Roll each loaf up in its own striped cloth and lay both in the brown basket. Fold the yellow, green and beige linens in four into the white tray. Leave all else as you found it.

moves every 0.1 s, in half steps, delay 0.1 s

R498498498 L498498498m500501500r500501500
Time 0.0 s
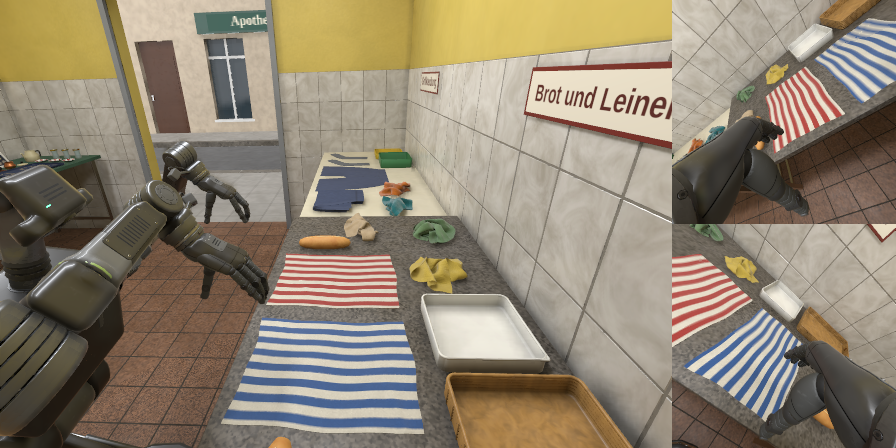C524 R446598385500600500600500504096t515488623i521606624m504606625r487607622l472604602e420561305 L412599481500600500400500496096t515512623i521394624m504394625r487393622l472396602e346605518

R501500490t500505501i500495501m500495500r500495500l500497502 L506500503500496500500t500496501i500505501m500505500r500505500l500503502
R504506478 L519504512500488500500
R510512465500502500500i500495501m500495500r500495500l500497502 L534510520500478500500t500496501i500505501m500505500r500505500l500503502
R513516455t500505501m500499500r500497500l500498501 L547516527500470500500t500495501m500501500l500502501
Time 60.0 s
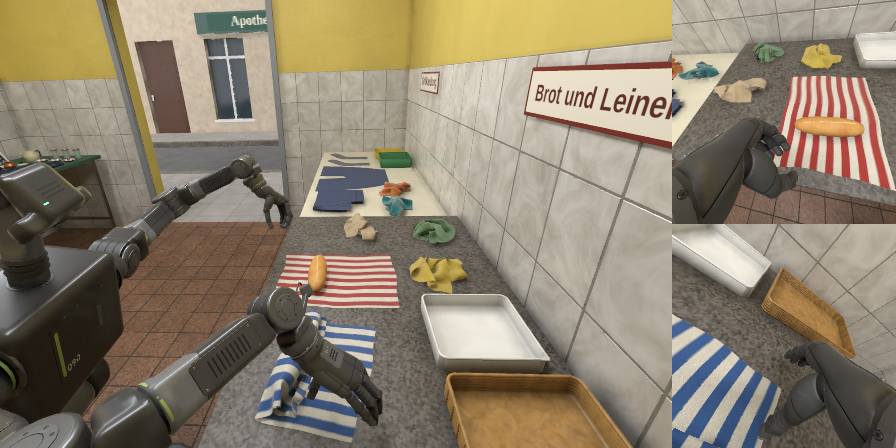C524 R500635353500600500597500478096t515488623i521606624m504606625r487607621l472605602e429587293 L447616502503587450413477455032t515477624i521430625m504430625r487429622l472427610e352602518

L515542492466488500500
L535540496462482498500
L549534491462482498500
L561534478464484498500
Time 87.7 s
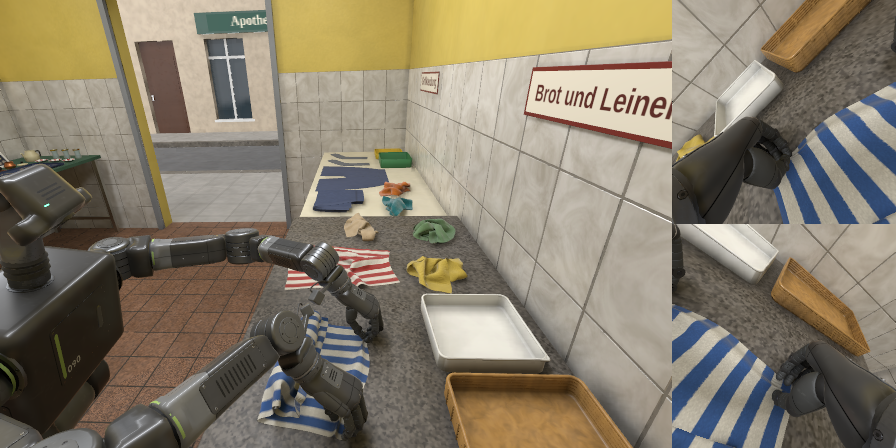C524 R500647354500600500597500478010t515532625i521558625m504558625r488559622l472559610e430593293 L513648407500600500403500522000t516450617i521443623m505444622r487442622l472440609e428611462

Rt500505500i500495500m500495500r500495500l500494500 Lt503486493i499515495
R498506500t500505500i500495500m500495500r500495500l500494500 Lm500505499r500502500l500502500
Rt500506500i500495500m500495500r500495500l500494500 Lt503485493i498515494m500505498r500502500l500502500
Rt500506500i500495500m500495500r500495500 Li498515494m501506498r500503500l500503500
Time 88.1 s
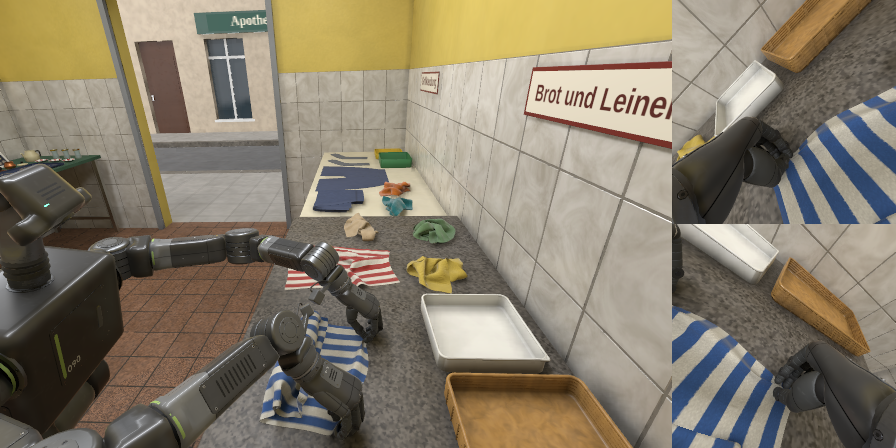C524 R499647354500600500597500478001t515537625i521553626m504552625r487553622l472551610e430593293 L513648407501600500403501522000t515449618i521445624m504445623r487445622l472443609e428611462

R498506498t500507500i500494499m500495500r500495500 Lt504484492i498516494
Rt501511497m500498499r500495500 Lt504484491i499517493m501507498r500502500l500502500
Rt502525490i498487495m501494497 Lt504483491
Rt504537482i497480491m501490494 Lr500501500l500501500
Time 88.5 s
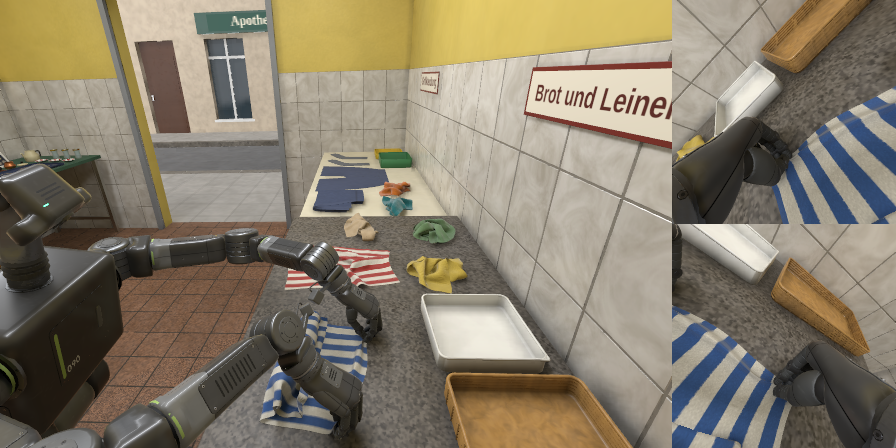C524 R499647354500600500598500478000t515539625i521551626m504549625r487547622l472549610e430593293 L513647406501600500403501522000t514449619i520445625m505446624r487448622l472446609e428611461

R498506498t504538480i497479490m501489495 Lr500501500
Rm501489494 L500506502t505482490i500518492m500507497l500501500
hold
L498506502r500501500
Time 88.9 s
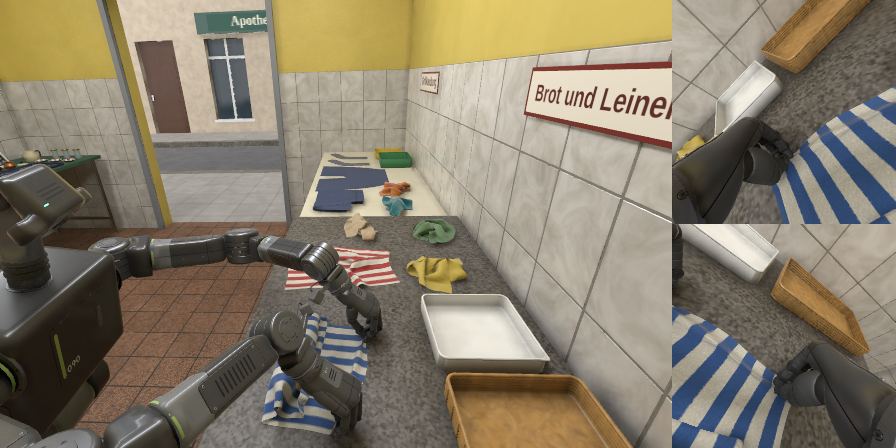C524 R499647354500600500598500478000t515542625i522550626m504549625r487547622l472549610e430593293 L513647406500600500403500522000t516449619i526447624m504446624r487449622l472447609e429611461

R498504498t505537480 Lt503481490i494514494l500501500
Lm500507497
Lt503481489i494514494r500501500
R498506498 Lt504481489i497516493m501508497l501501500
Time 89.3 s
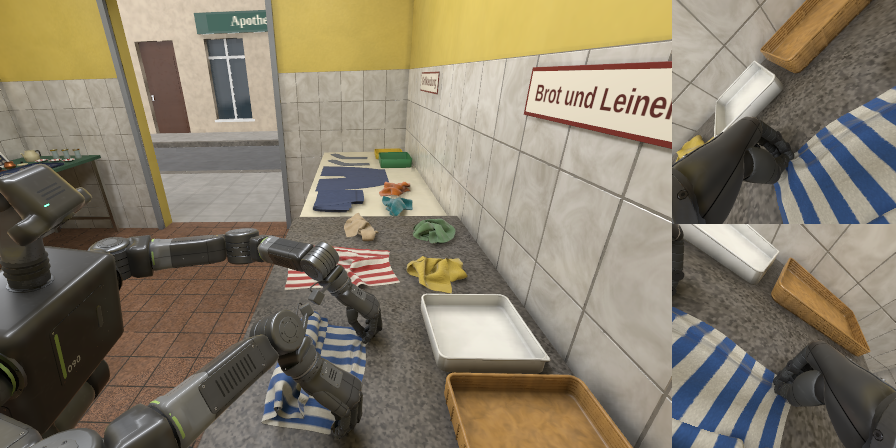C524 R499647354500600500598500478000t515542625i522550626m503549625r487547622l472549610e430593293 L513647406500600500403500523000t514448619i522447625m503446624r487450622l472448609e429611461

L499508506i498517492r500501500
hold
Ll500501500
Lr500501500
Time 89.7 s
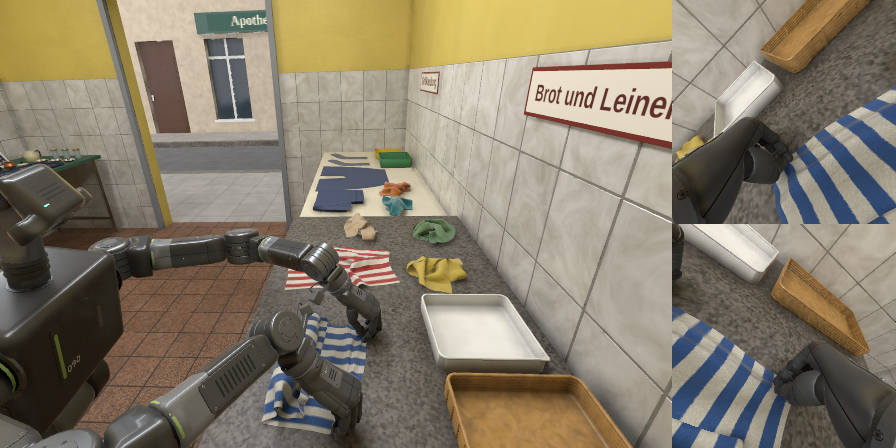C524 R499647354500600500598500478000t515542625i522550626m503548625r487547622l472549610e430593293 L513648406500600500403501523000t512449620i519450624m504447624r487450622l473449609e429611461

hold
R498502498 L497504506
R496492498 L495492506
R492476499 L491476507
R484456502 L483458506m501509496
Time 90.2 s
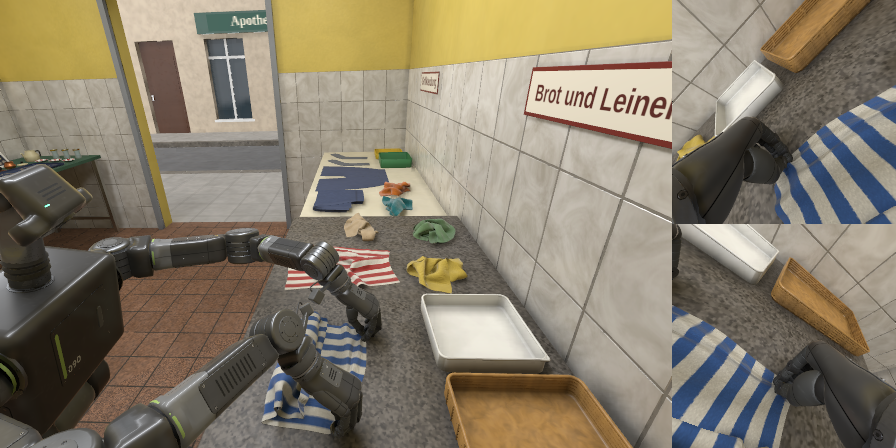C524 R499646353500600500597500478000t515542625i522550626m503549625r487547622l472549610e429592293 L513646407500600500402500522000t512449620i519450624m504446624r487451622l473449609e428610462

R475444507 L475444503500500500500
R469448507 L469446505
R479470504 L479470506
hold
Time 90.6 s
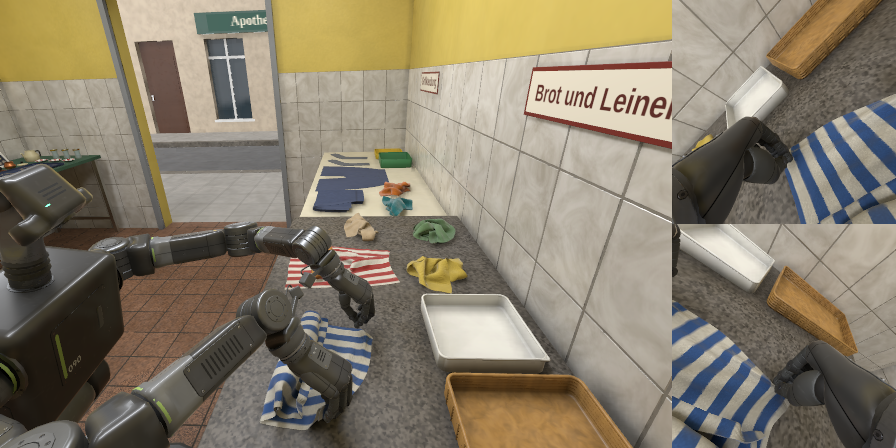C524 R494636354500600500597500478000t515542625i522550626m503549625r487547622l472549610e428587292 L508636408500600500402500522000t512449620i519450624m504446624r487451622l473449609e427606465

L500500500
Lt507481490i500514494m500508497r500498500l500498500
Lt505490494i501509497m500505498
Lt504495496i502505498m500503499
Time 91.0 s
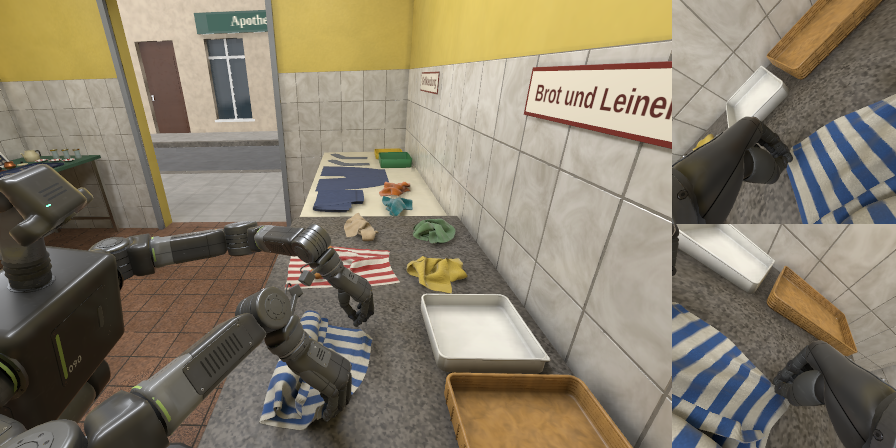C524 R494636355500600500597500478000t515542625i522550626m503549625r487547622l472549610e428587292 L508637408500600500402500522000t512449620i520450624m503446625r487450622l473448609e427606465

L498498500t503502498i502500500m500499500r500495500l499495501
L498500496t501517503i502487503m499489502r500486501l500491501
L499504492t500529504i502480503m499481503r500482501l498482500
L499504490t500530504i501478502m500485501r500481500l500486500
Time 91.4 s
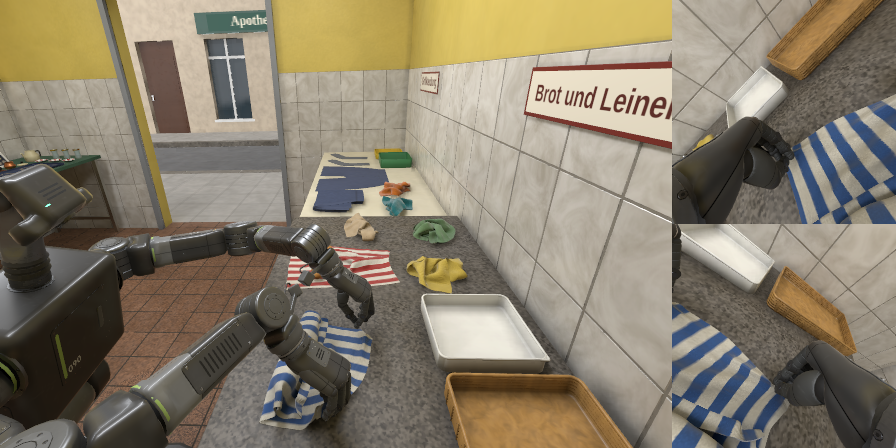C524 R494636355500600500597500478000t515542625i522550626m503549625r487547622l472549610e428587292 L508637407500600500402500522011t514463622i524439627m503436626r487437623l472438610e428607465

R498498500 L499504490t500518502i499486500m501489500r500489499
L499504490i498494499m501495499l501493499
L499504490
L499502492t501500500
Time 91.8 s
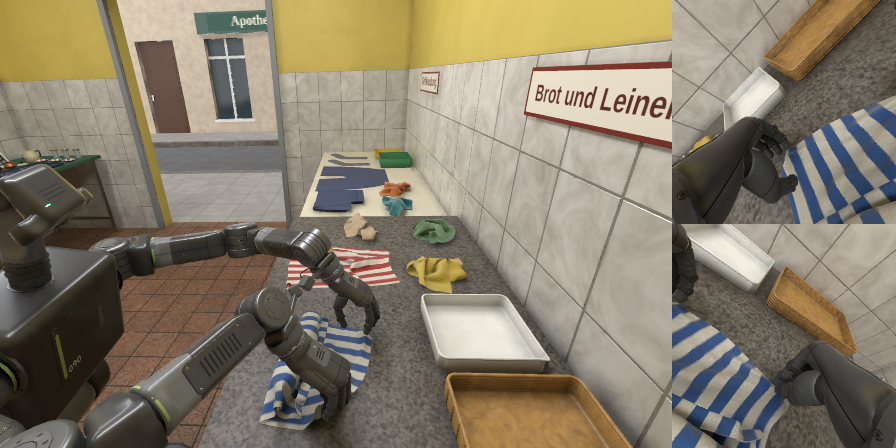C524 R494636354500600500597500478000t515542625i522550626m503549625r487547622l472549610e428587292 L508638405500600500402499522040t513481623i522426626m504426626r487426622l472426609e428607463

L499502494
L499502494m500501500
Lt501499501i499501499
hold
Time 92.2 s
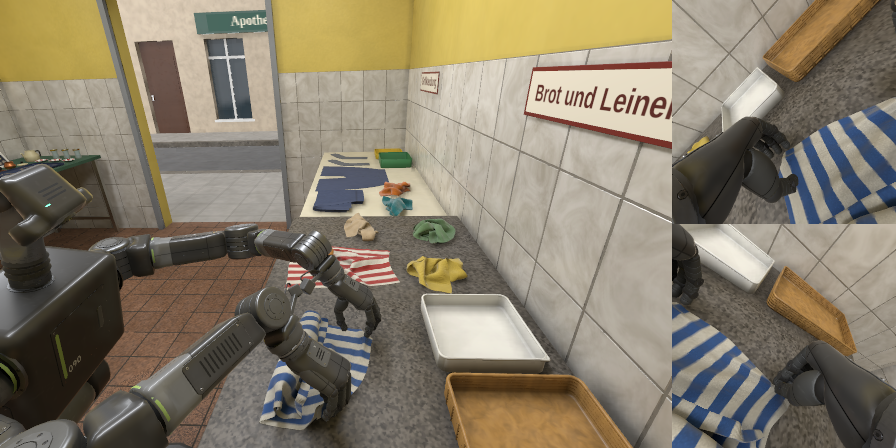C524 R494636354500600500597500478000t515542625i522550626m503549625r487547622l472549610e428587292 L508639403500600500402500522040t514481623i522426626m504426626r487426622l472425609e428607462

hold
L498512500498500498500
L498526500
L498536500
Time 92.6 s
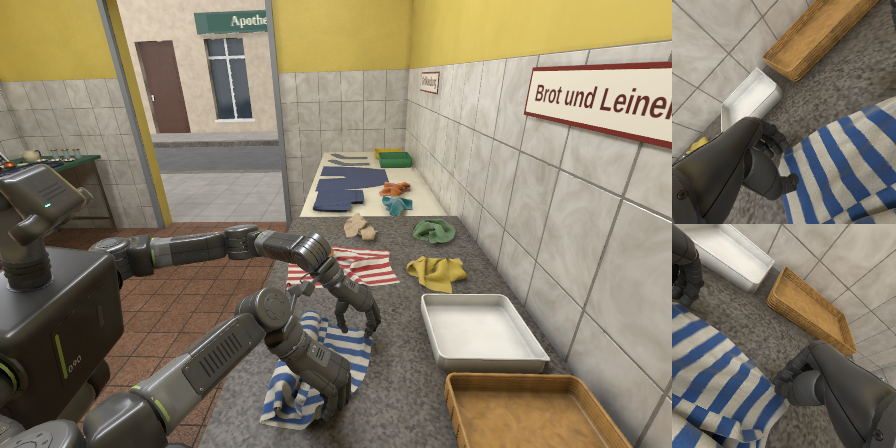C524 R494636354500600500597500478000t515542625i522550626m503549625r487547622l472549610e428587292 L508642403500600500402500522038t515480624i521427625m504427626r487426622l472425609e428609463

L498532500
L498518500
hold
L498498500
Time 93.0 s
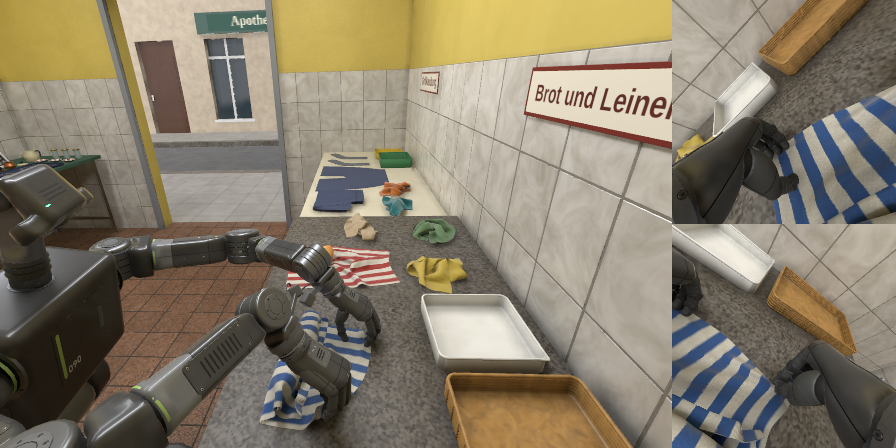C524 R494636354500600500597500478000t515542625i522550626m503549625r487547622l472549610e428587292 L509647403500600500402501522038t515480624i521427625m504427626r487426622l472425609e428612463

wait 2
L498500500
L498502500
L498504500
L498506500
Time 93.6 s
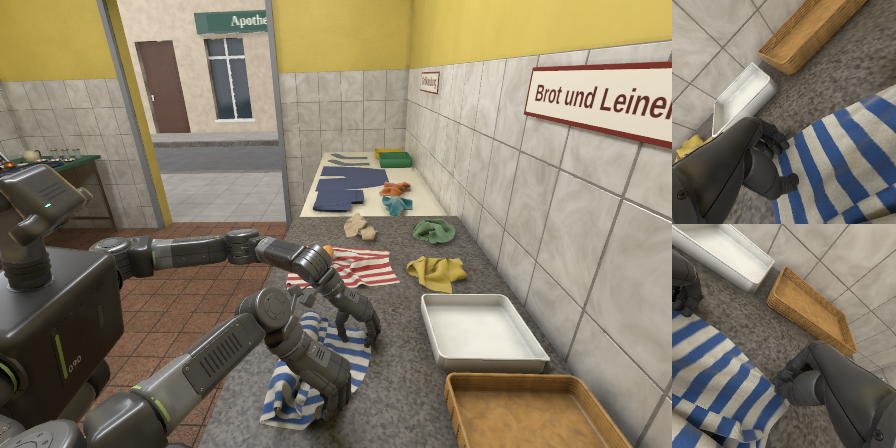C524 R494636354500600500597500478000t515542625i522550626m503549625r487547622l472549610e428587292 L509647403501600500402501522038t515480624i521427625m504427626r487426622l472425609e428612463

hold
L496506502m500499500
hold
Lm501499500
hold
L498506500
hold
Lt501500500
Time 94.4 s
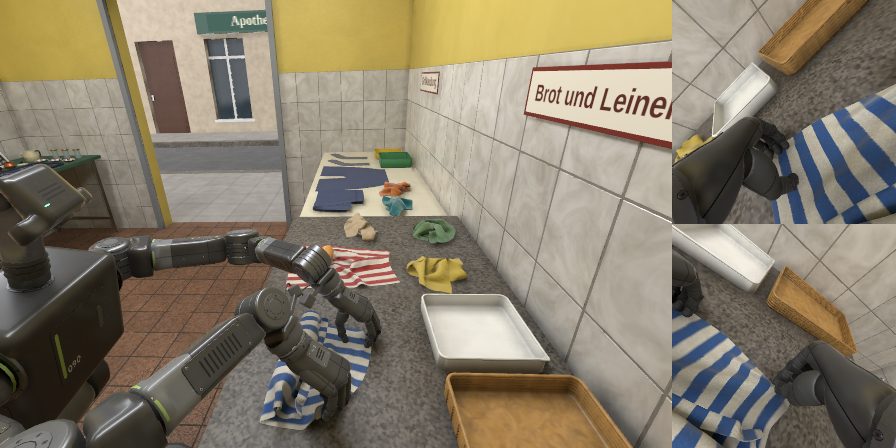C524 R494636354500600500597500478000t515542625i522550626m503549625r487547622l472549610e428587292 L509647403501600499402501522038t515480624i521427625m505427625r487426622l472425609e428613463

Lt501497500i500503500m500502500r500503500l500503500
Lt500495500i500505500m499504500r500505500l500506500
Lr500505500
Lt500496500i500505500m500504500r500506500l500505500
Lt500496500i500505500m500504500r500506500l500505500
Lt500496500i500505500m500504500r500506500l501505500
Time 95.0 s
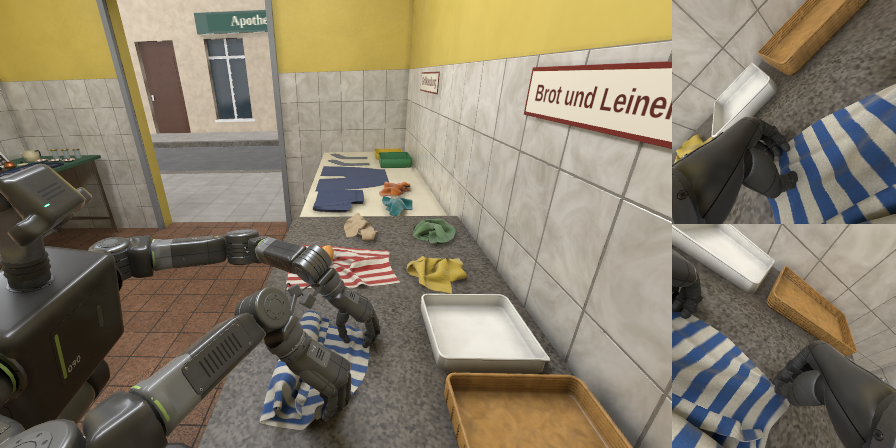C524 R494636354500600500597500478000t515542625i522550626m503549625r487547622l472549610e428587292 L509647403501600499402501522029t515476624i521432625m504432625r487433622l472431609e428613463

Lt500496500i500505500m500504500r500506500l501505500
Lt500495500i500505500m500504500r500506500l500505500
Li500505500m500504501r500506500l500505500
Lt501495500i500505500m500504501r500506500l500505500
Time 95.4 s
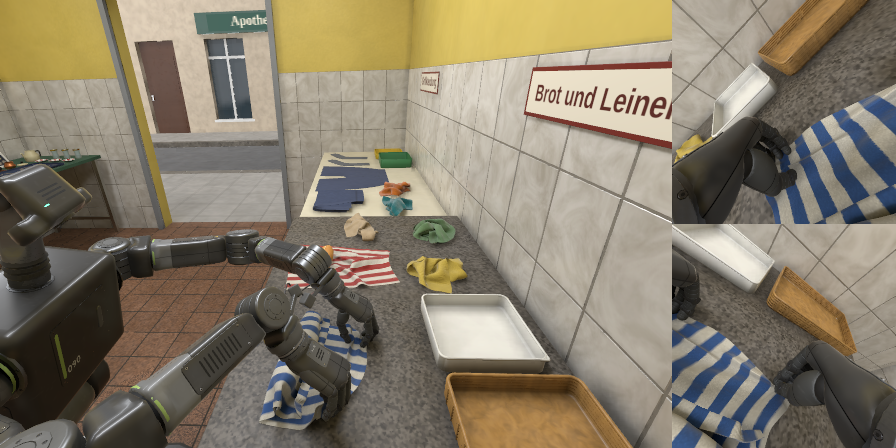C524 R494636354500600500597500478000t515542625i522550626m503549625r487547622l472549610e428587292 L509647403501600499402501522020t514472624i521438625m504437625r487441622l472438609e428612463

Lt501495500i500505500m500504500r500506500l500505500
Lt500495500i500505500m500505500r500506500l500505500
Lt500494500i500506500m500505500r500506500l500505500
Lt500494500i500506500m500505500r500506499l500505500
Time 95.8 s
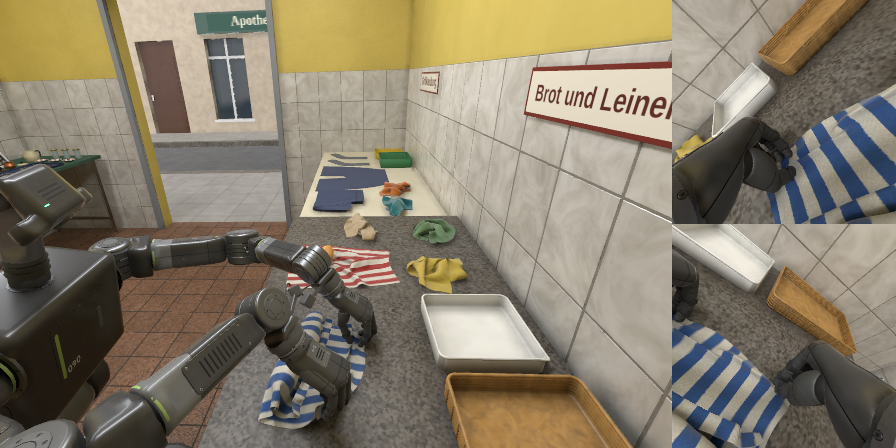C524 R494636354500600500597500478000t515542625i522550626m503549625r487547622l472549610e428587292 L509647403501600499402501522010t515468625i521444626m504443625r487448622l472444609e428612463

L498506502t500494500i500506500m500505500l500505500
Lt500493500i500506499m500505500l500505500
L498506502t500492499i500506498m500505500
Lt500497499m500505500
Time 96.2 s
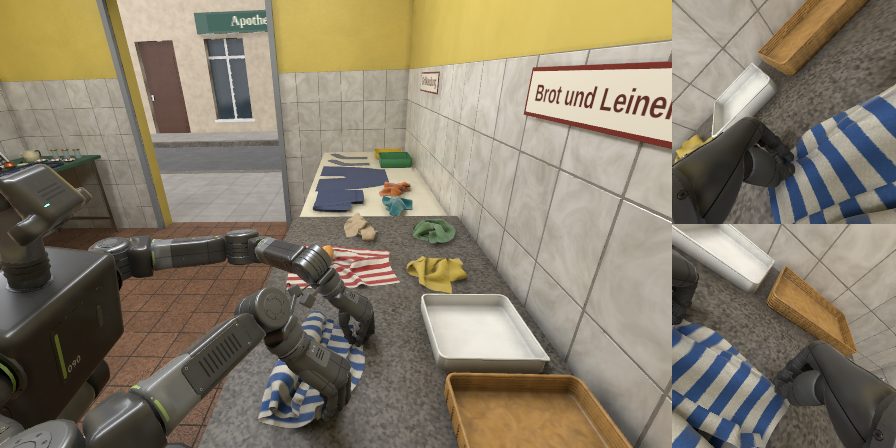C524 R494636354500600500597500478000t515542625i522550626m503549625r487547622l472549610e428587292 L509647403501600499402501522000t515464626i521450625m504448625r487453621l472450609e428612463

Lt501492498m500501499
L498506502t501484495i499507498m500502498
Lt502476491i498510496m501503497
L498504504t502477491i498511496m501505498
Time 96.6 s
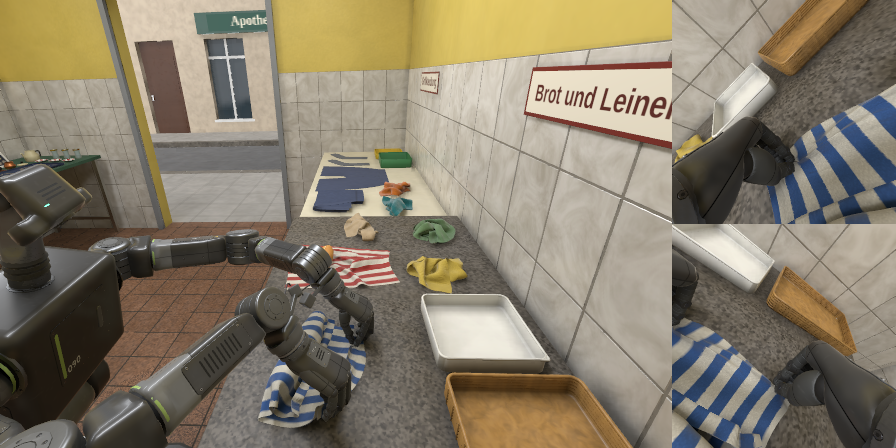C524 R494636354500600500597500478000t515542625i522550626m503549625r487547622l472549610e428587292 L509647403501600499402501522000t515460625i521452625m504450625r487453621l472452609e428612463

Li499511495
L498504502m500505498
hold
L498506502
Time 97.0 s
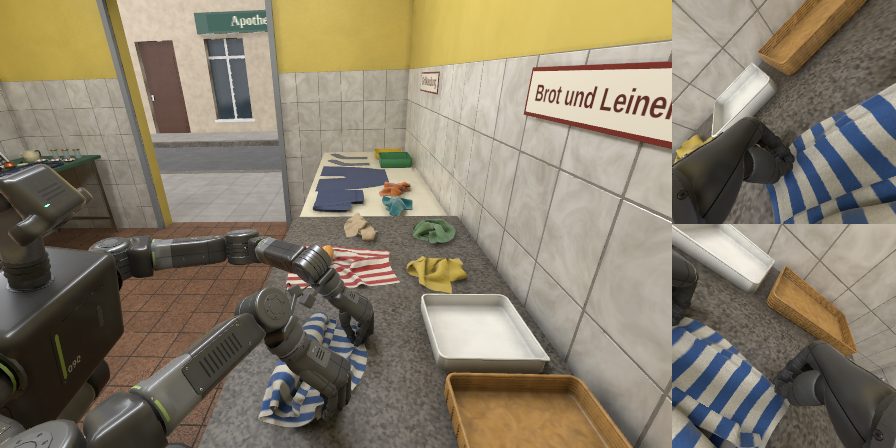C524 R494636354500600500597500478000t515542625i522550626m503549625r487547622l472549610e428587292 L509647403501600499402501522000t514458624i523452625m504450625r487453621l472452609e428613463

hold
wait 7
R494492503 L496496504
R487484505 L492484503
R481478508 L485468504
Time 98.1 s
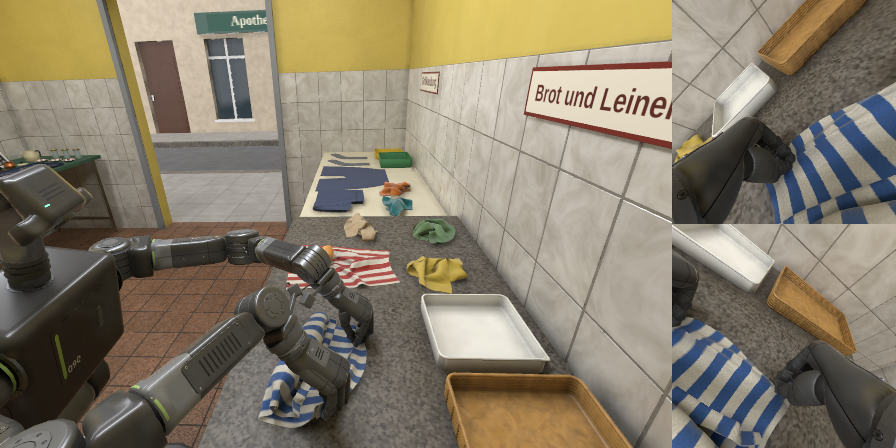C524 R493635355500600500597500478000t515542625i522550626m503549625r487547622l472549610e428586292 L508646403500600500402500522000t514456624i523452625m504450625r487453621l472452609e428612463

R475474507 L479454504500500500500
R471476507 L473452505
R469478507 L471456505502500502500
R469482507 L469460507
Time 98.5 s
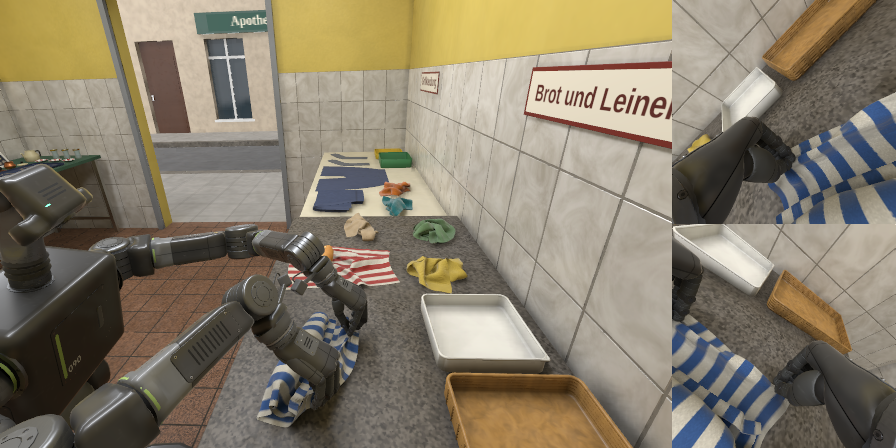C524 R488630356500600500597500478000t515542625i522550626m503549625r487547622l472549610e427584291 L503637404500600500402500522000t514456624i523451625m504450625r487453621l472452609e427608466

R467482506 L465464508
R467486506 L461470510
R465486508 L457472509
R465488508 L455478511
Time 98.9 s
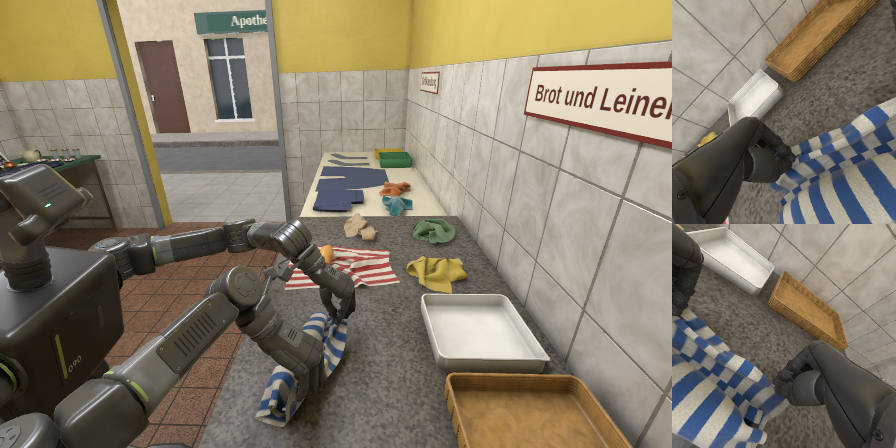C524 R481627358500600500597500478000t515542625i522550626m503549625r487547622l472549610e425582290 L495631406500600500402500522000t514456624i523451625m504450625r487453621l472452609e425606471

R465490508 L455482511e485492530
R469494507 L457488509
R471494507 L461490510
R477496506 L469494507
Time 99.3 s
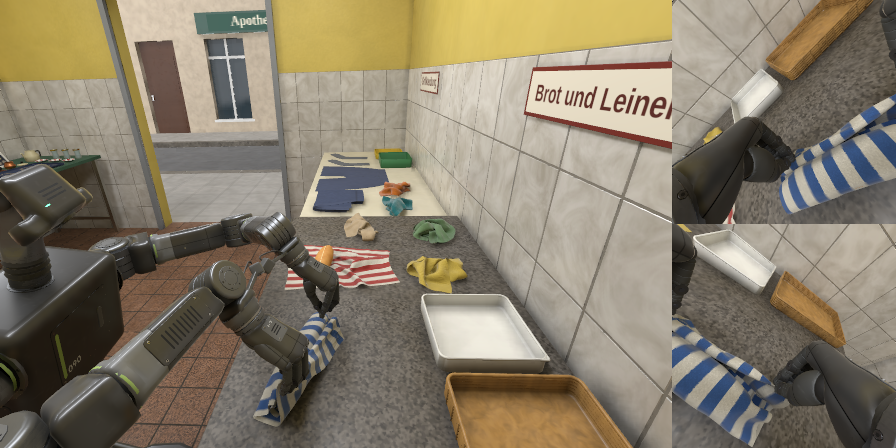C524 R475626359500600500597500478000t515542625i522550626m503549625r487547622l472549610e425580289 L487628408500600500402500522000t514454623i523451625m504451625r487453621l472452609e422605477

R481496504 L477496506
L488498503t503492497i497505498m500502499r500496500l500496500
hold
hold
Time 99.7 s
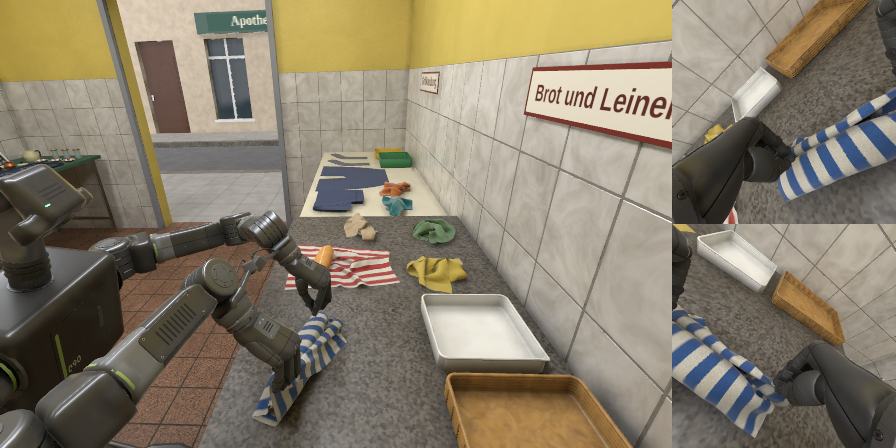C524 R473626360500600500597500478000t515542625i522550626m503549625r487547622l472549610e424580289 L484628409500600500402500522000t514454623i522449626m504450625r487450621l472449609e421605478

Lt502497499i499504498m501501499
Lt501502500i500501499m500499500
hold
Lt501500499i500502499m500501500
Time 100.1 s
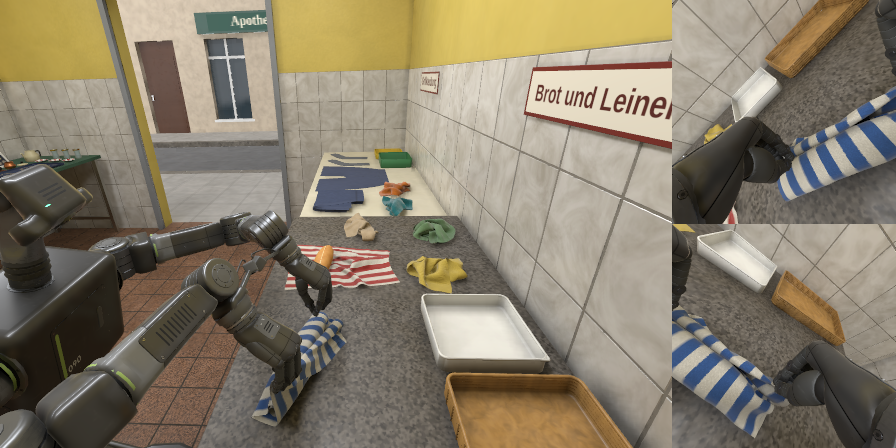C524 R473626360500600500597500478000t515542625i522550626m503549625r487547622l472549610e424580289 L484628409499600500402499522000t513456623i522448626m504449625r487449621l472448609e421605478

L504498500t501505501i500497501m500495501r500495501l499495501
L512498501t501519502i501485502m499483502r500483502l500486502
L524498501t501532501i501471501m499474501r499473501l500473501
L534496502t500530500i500474500m500475500r501473499l500476500
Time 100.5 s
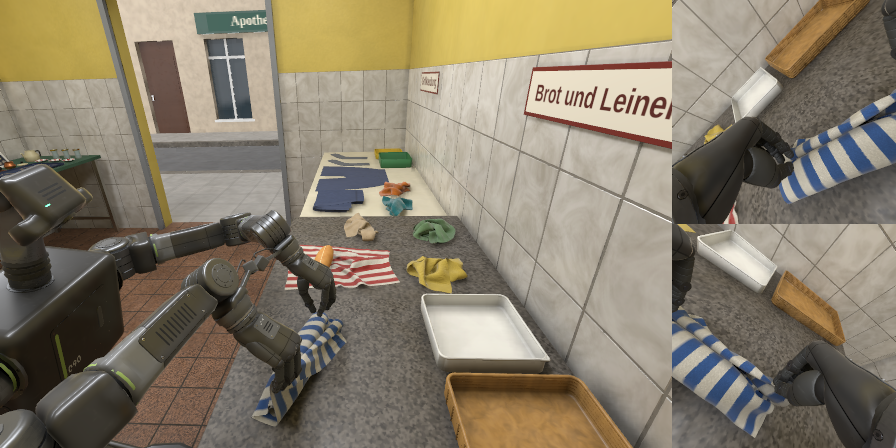C524 R473626360500600500597500478000t515542625i522550626m503549625r487547622l472549610e424580289 L487628409499600500402499522023t514473625i523434627m503434627r487433623l471433611e422605477

L538496502t500519499i499481498l500486499
L538498504498500498500m501490499r501492499l501490498
L538498504r500497500
L536498504t501500500
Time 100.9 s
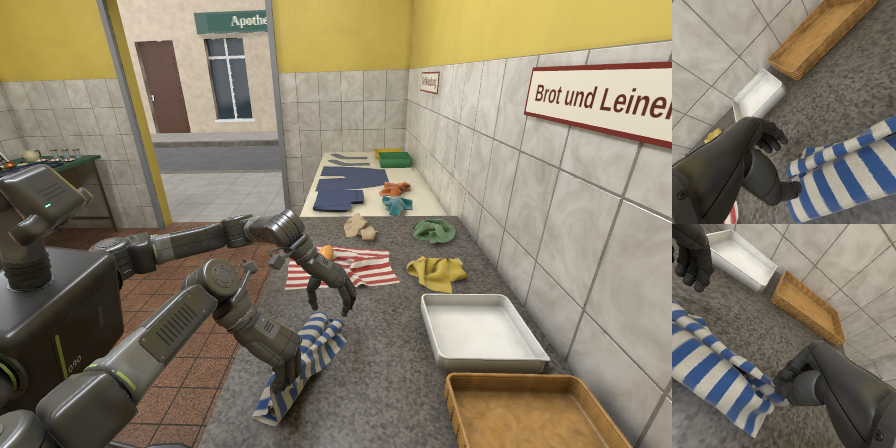C524 R473626360500600500597500478000t515542625i522550626m503549625r487547622l472549610e424580289 L495628410500600500402500522060t514491624i522416625m504416626r488416622l472415609e424605473

L536496502i499500500
L538496504
L532498503
L522498502
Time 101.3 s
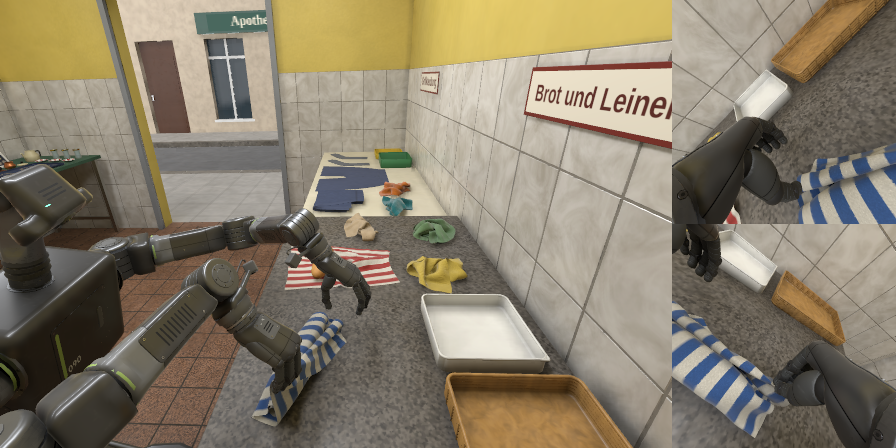C524 R473626360500600500597500478000t515542625i522550626m503549625r487547622l472549610e424580289 L503628411500600500402500522060t515491624i521416625m504416626r488415622l472413609e426604469

L512496499
L502496500
hold
hold
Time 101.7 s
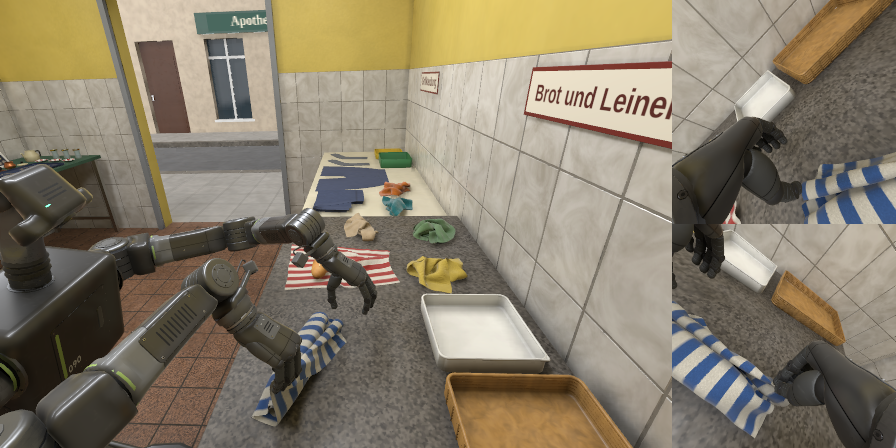C524 R473626360500600500597500478000t515542625i522550626m503549625r487547622l472549610e424580289 L505628411500600500403500522060t515491624i521416625m504416626r488415622l472413609e426604468

L490500495502504502500t500498500i500501500m500501500r500501500l500502500e500494498
L485504490502506504500t500492500i500507500m500507500r500507500l500507500
L478508483503510508500t500488500i500512500m500512500r500512500l500511500
L474516481503512510500t500495500i500502500m500501499r500506500l500504500
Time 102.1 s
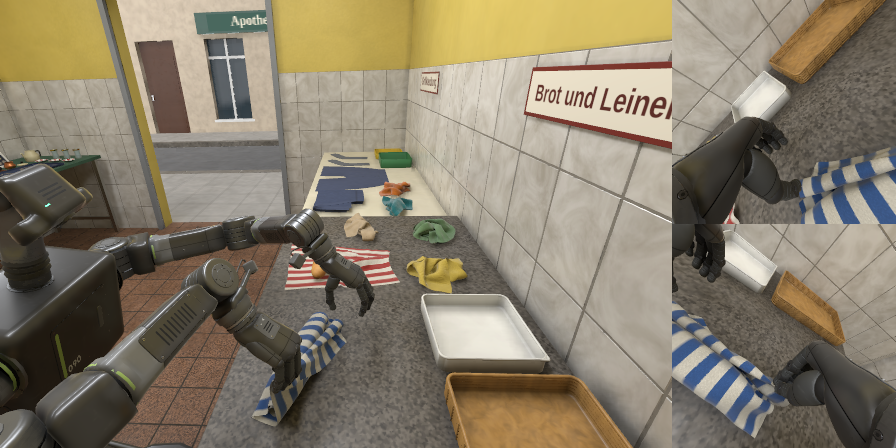C524 R473626360500600500597500478000t515542625i522550626m503549625r487547622l472549610e424580289 L502629409497600501404497526047t515484624i521422625m504422626r488422622l472420609e426604467

L476518481503514510500t500501500i500501500m500501500r500501500l500501500
L477522485505512511500t500498500i500503500m500504500r500502500l500503500
L481528490505510511500m500505500
L485534492503510508500m500504500l500503500
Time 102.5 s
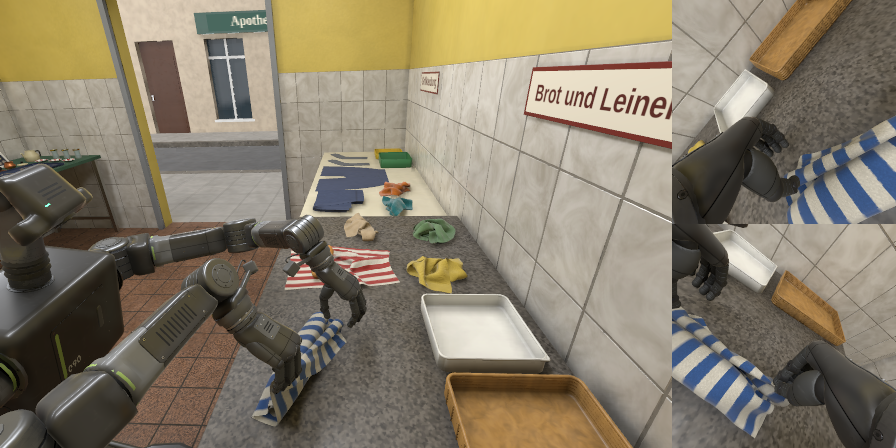C524 R473626360500600500597500478000t515542625i522550626m503549625r487547622l472549610e424580289 L498634406489599505407488535040t515481624i521426626m504426625r488426622l472425609e427605466

L489542495t500495499i500503499m500502499
L490544497500502502500t501488498i500507499m500504499r500501500
L494536499t500499500i500501500m500501500
L496524502t500495500i500503500m500502500r500507500l500506500
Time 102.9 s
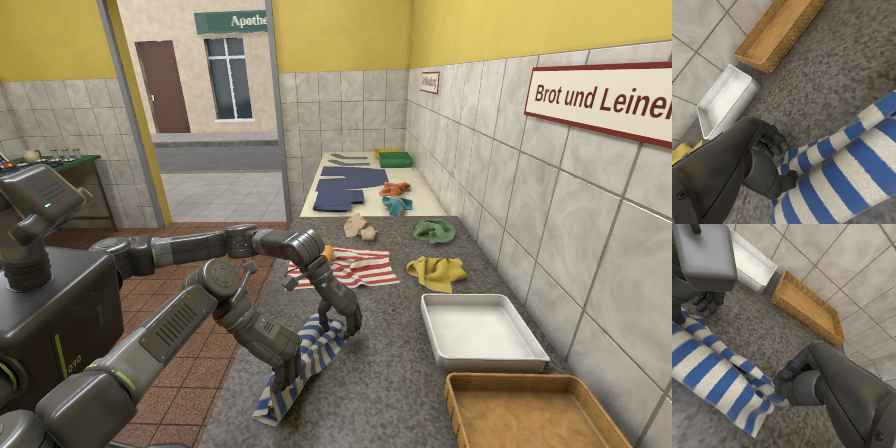C524 R473626360500600500597500478000t515542625i522550626m503549625r487547622l472549610e424580289 L496643405487599506408486537028t516473623i521431625m504429625r488427622l472425609e427610466

L498512500t499506502i500496501m500498501r500500499l501500500
Lt499504501r500499500l500499500
hold
Lt500502500
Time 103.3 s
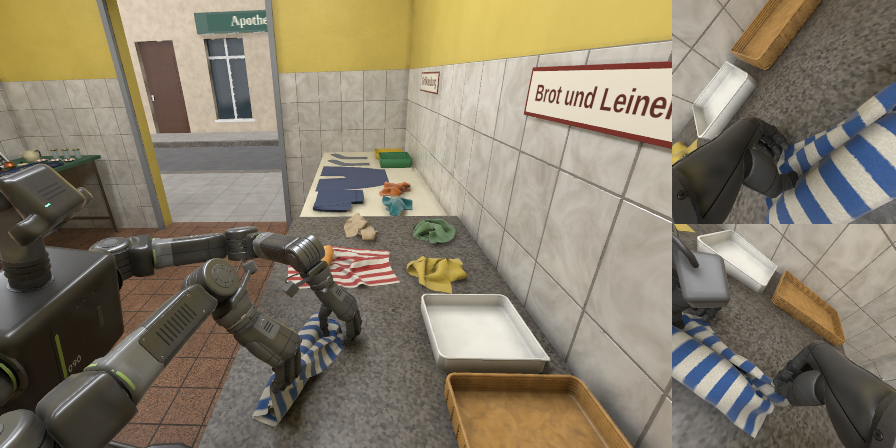C524 R473626360500600500597500478000t515542625i522550626m503549625r487547622l472549610e424580289 L496645405487599505408486537036t515479625i521428626m504427626r488428622l472426609e427611467

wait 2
L496498500
L496500500
L498502502
L498502502
L498502502
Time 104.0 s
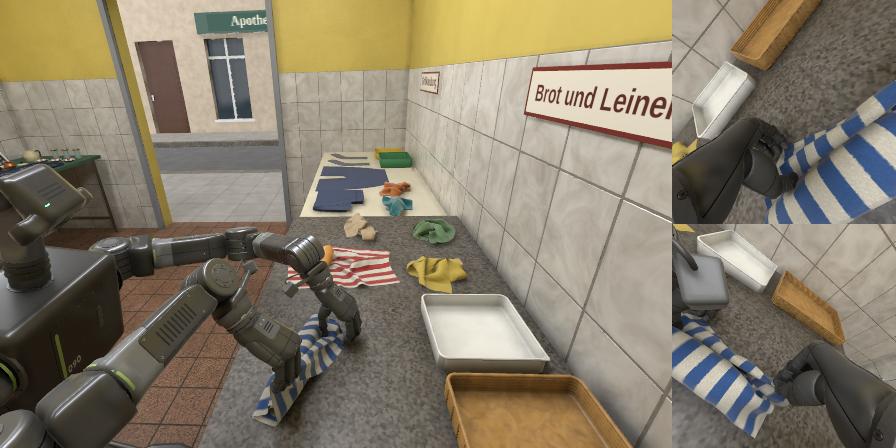C524 R473626360500600500597500478000t515542625i522550626m503549625r487547622l472549610e424580289 L496646405487599505408486537036t515479625i521428626m504427626r488428622l472426609e426612467

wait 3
L498500500
L498502500
L496502500
hold
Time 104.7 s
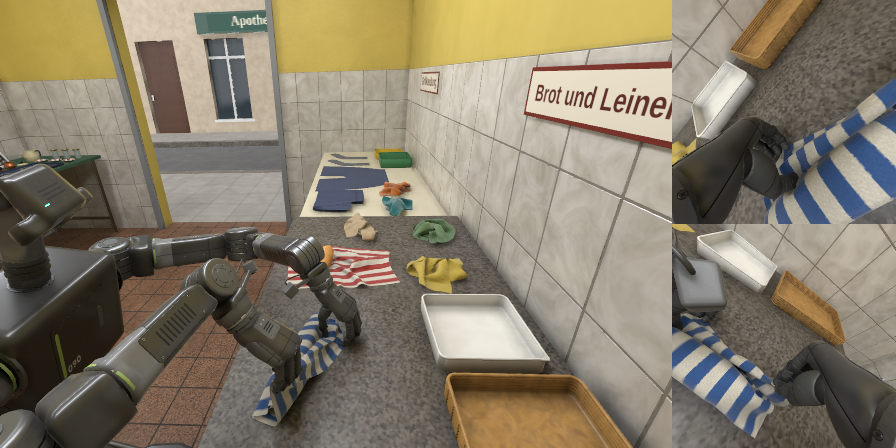C524 R473626360500600500597500478000t515542625i522550626m503549625r487547622l472549610e424580289 L496646405487599505408486537036t515479625i521428626m504428625r488428622l472426609e426612467

L498504500
hold
Li501499500
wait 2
Lt500495500i500504500m500504500r500504500l500504500
L496502502i500505500m500505500r500505500l500505500
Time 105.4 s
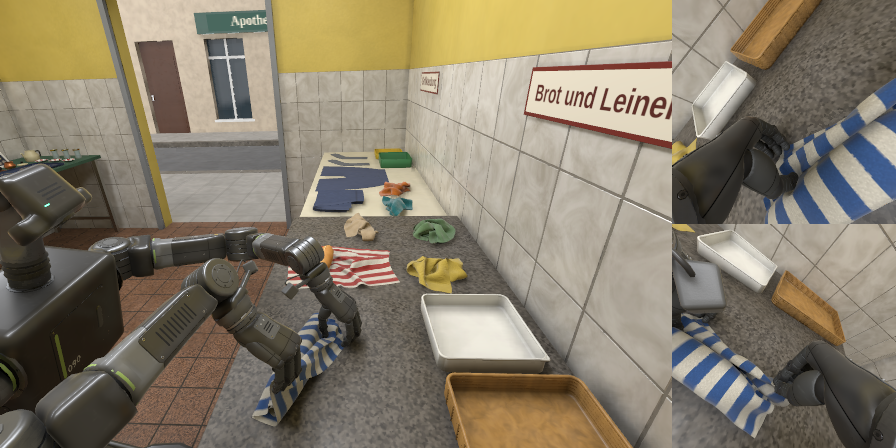C524 R473626360500600500597500478000t515542625i522550626m503549625r487547622l472549610e424580289 L496646405487599505408486537034t515478625i521429625m504429625r488428622l472426609e426612467

Lt500495500i500505500m500505500r500506500l500505500
Lt500495500i500505500m500505500r500506500l500505500
L496502500t500495500i500505500m500505500r500506500l500505500
Lt500495500i500505500m500505500r500506500l500505500
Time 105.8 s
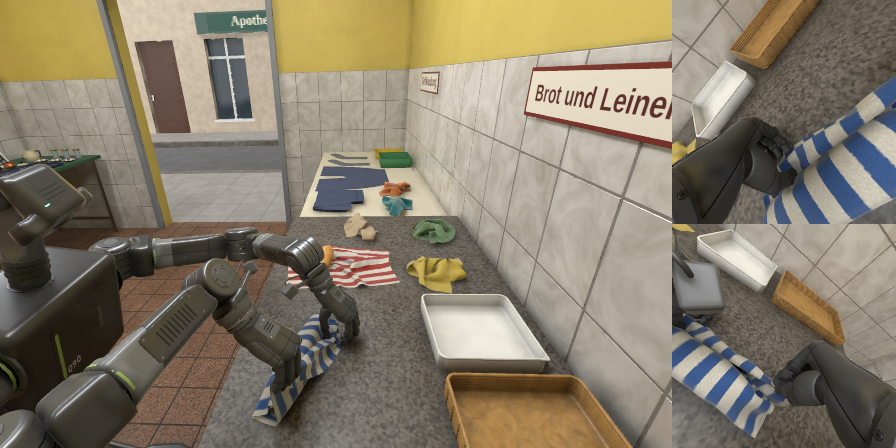C524 R473626360500600500597500478000t515542625i522550626m503549625r487547622l472549610e424580289 L496647405487599505408486537020t515471625i521436625m504436625r488436622l472433609e426612467

L498502500t500495500i500504500m500505500r500506500l500505500
Lt500495500i500504500m500504500r500506500l500505500
L498502502t500495500i500504500m500504500r500506500l500505500
Lt500495499i500504500m500504500r500506500l501505500
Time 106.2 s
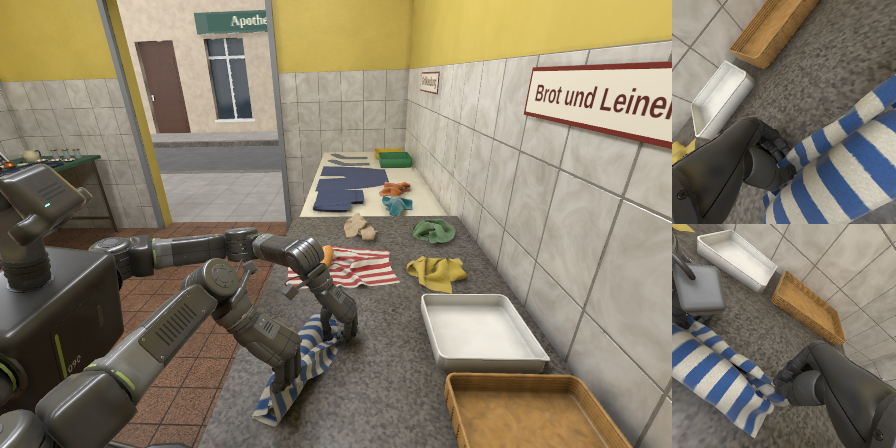C524 R473626360500600500597500478000t515542625i522550626m503549625r487547622l472549610e424580289 L496647405487599505408486537009t515466625i521442625m504442625r488444622l472440609e426613467

Lt500494499i500504500m500504500r500506500l501505500
L498502500i500504500m500504500r500506500l500505500
Li500504500m500505500r500506499l500505500
Lt500495500i500505500m500505500l500505500
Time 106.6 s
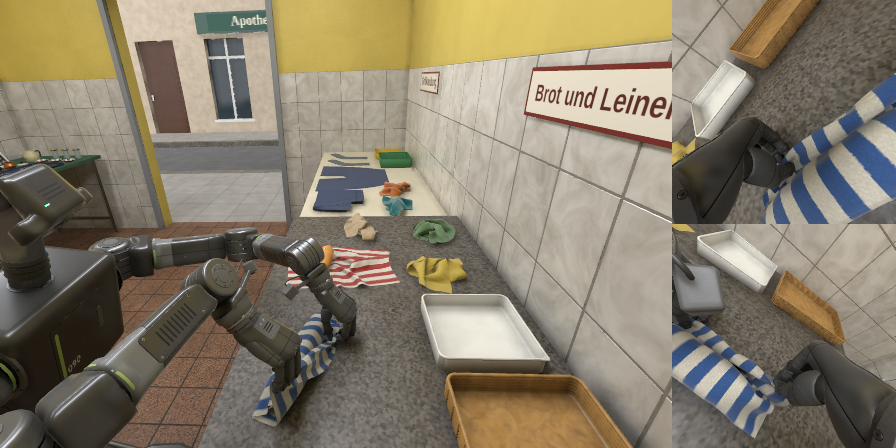C524 R473626360500600500597500478000t515542625i522550626m503549625r487547622l472549610e424580289 L496647405487599505408486537002t515463625i521446625m504446625r487451622l472446609e426613467

L496504502t500499500i500505500m500505500l500505500
Li500506499m500506500
L498504502t500493498i499504499m500502499
L498502500t501477493i499510496m501504497
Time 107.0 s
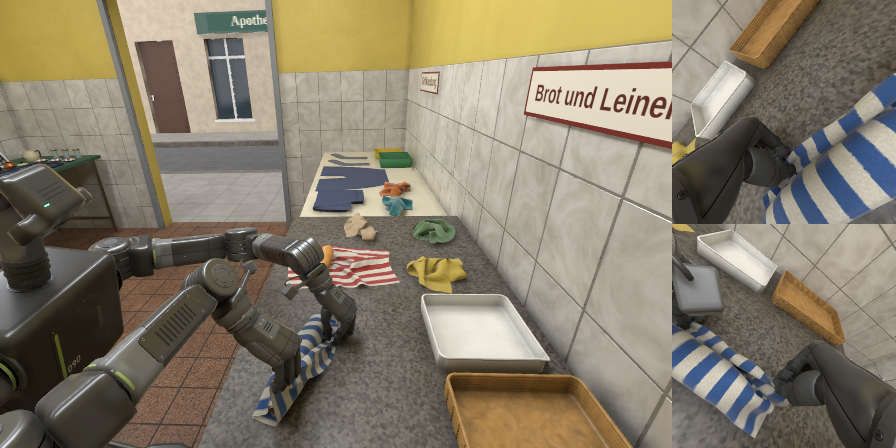C524 R473626360500600500597500478000t515542625i522550626m503549625r487547622l472549610e424580289 L496647405487599505408486537001t516466626i521449626m504450626r487453621l472451609e426613467

Lt503465485i498516493m501507495
Lt504460480i498520490m501510494
hold
hold
hold
